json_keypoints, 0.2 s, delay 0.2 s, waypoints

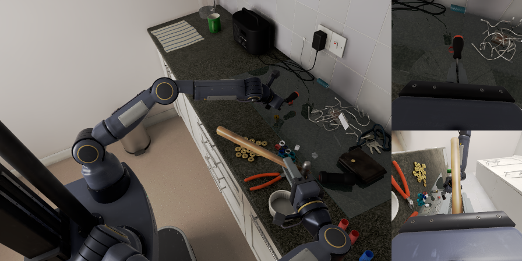R 607 -200 200, 18 98 0, 0 0 100, 24. L 829 151 62, 68 14 -72, 20 -98 0, 3. Camera 307 -559 844, 13 68 -72, 92 -35 -17
{"right": {"points": [586.0, -318.1, 199.4, 607.4, -200.0, 177.6, 607.5, -200.1, 221.6]}, "left": {"points": [747.5, 134.9, 148.4, 831.2, 139.7, 61.7, 826.5, 162.7, 61.6]}}

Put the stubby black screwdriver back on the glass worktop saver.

{"right": {"points": [587.0, -318.2, 200.3, 607.1, -199.8, 190.6, 606.9, -199.9, 210.8]}, "left": {"points": [766.9, 113.3, 116.9, 850.3, 124.5, 30.7, 845.3, 144.1, 30.8]}}
